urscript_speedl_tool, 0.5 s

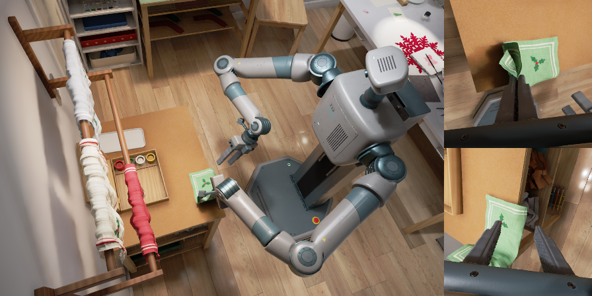R 188 1361 646, -46 84 -27, 80 53 28, 60. L 135 1335 481, -10 95 29, -31 -31 90, 3. Base. Camera 1448, 11 88 46, 99 -13 0

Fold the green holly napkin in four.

speedl(in_tool([0.001, 0.000, 0.000, 0.00, 0.00, 0.00]), a=5) # right
rq_move(136) # right
speedl(in_tool([-0.001, 0.075, 0.020, 0.44, -0.01, 0.00]), a=5) # left
rq_move(254) # left
set_base([0.000, 0.000, 0.000])
